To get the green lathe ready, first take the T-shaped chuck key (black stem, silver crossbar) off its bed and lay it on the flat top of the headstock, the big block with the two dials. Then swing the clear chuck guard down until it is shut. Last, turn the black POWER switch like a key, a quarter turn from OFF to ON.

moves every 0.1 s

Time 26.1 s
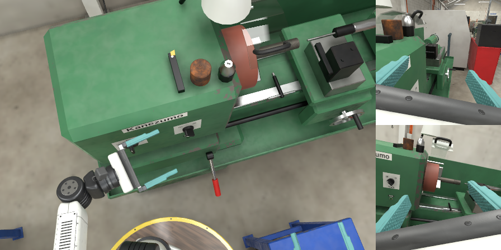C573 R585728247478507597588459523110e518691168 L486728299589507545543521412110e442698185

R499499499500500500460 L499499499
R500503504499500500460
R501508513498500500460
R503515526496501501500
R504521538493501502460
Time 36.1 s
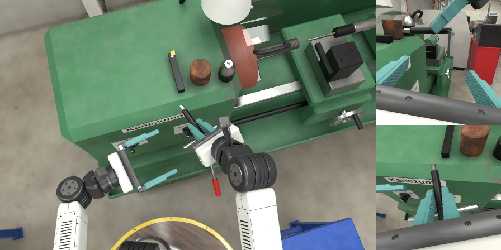C573 R503712314460571557582500557015e541691190 L486728299589507545543521412110e442698185

R452485518500497500500
R453488522500497500500
R455491525501497501500
R457493528501496501500
R459496531501496500500
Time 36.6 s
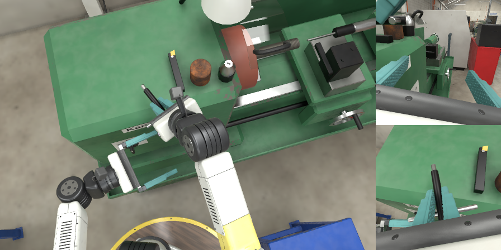C573 R478707328457572554578500562015e534695213 L486728299589507545543521412110e442698185

R461500533501497500500
R467504532501498501500
R474506528501498501500 L500499498
R482507520
R489506512501499500500
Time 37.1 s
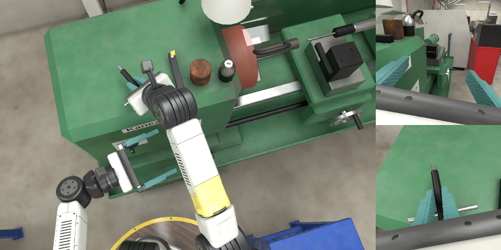C573 R462711343454571553576500565015e521705235 L486728299589507545543520412110e442698185

R496502504
hold
hold
R501499498
R501500499
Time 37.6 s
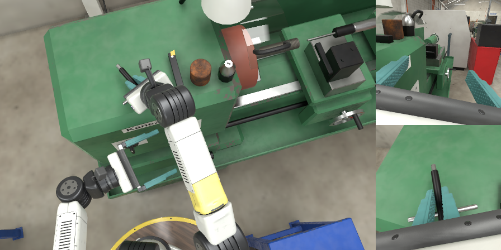C573 R462711344454571553576500566015e520706237 L486728299589507545543521412110e442698185

R499505501
R497511502500499501500
R498514502
R499514501
R500511499
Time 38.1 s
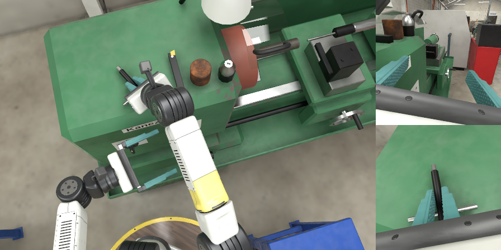C573 R460718346453571552575500566015e522706236 L486728299589507545543520412110e442698185

R500508498501500500527
R501503498
R501500498
hold
hold
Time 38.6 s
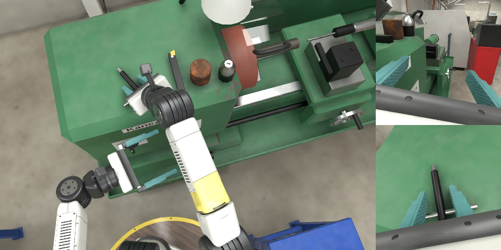C573 R460720346453571553575500566042e523704234 L486728299589507545543520412110e442698185

hold
hold
hold
hold
hold
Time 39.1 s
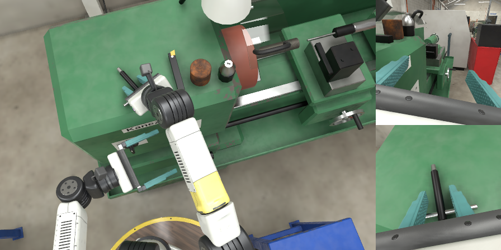C573 R460720346453571553575500566042e523704234 L486728299589507545543520412110e442698185

R501499498
hold
hold
R506492492
R511485485500500499500
